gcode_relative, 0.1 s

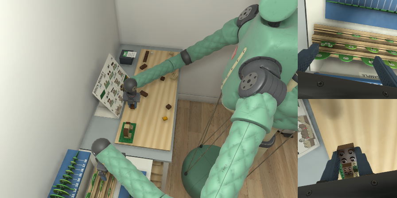R 695 0 912, 0 0 -100, -99 -11 0, 31. L 671 496 1028, 0 0 -100, 0 100 0, 110. Base. Camera 358 891 2112, 16 -62 -77, -97 -23 -1

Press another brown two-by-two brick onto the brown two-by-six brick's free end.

T1 G91 G1 X2.4 Y22.6 Z-1.6 A0.0 B0.0 C0.0 S0.5
